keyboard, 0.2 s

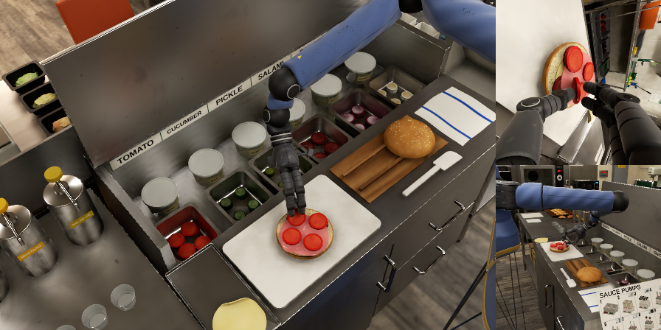R 47 1183 819, 15 61 -78, 11 -80 -60, 11, tips 0 -17 177, 15 17 178, -15 17 178. Base. Camera 1369, -5 77 64, 100 7 0

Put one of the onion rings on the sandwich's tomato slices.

> a2 r1 w13 z5 thumb 0 -2 0
